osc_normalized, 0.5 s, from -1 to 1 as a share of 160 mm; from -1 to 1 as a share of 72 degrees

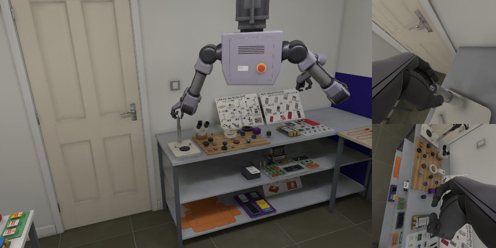R 458 -353 1213, 34 -25 -91, 11 97 -23, 4, tips 15 33 108, 22 60 109, 5 44 74, -11 40 66, -27 38 59. L 423 530 1010, 1 -1 -100, -10 -100 1, 31, tips 15 -24 125, 23 -70 125, 5 -70 125, -11 -40 66, -27 -38 59. Base. Camera -1480 -14 1639, 92 23 -33, 23 -97 -5

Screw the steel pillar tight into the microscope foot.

[0.000, 0.000, 0.000, 0.000, 0.000, 0.000, 0.91, 0.000, 0.000, 0.000, 0.000, 0.000, 0.000, 0.000, 0.000, 0.000, 0.000, 0.000, 0.000, 0.000, 0.000, 0.000, -0.001, 0.009, 0.004, 0.002, 0.002, 0.313, 0.36, 0.000, 0.000, 0.000, 0.000, 0.000, 0.000, 0.000, 0.000, 0.000, 0.000, 0.000, 0.000, 0.000, 0.000, 0.000, 0.000, 0.000, 0.000]
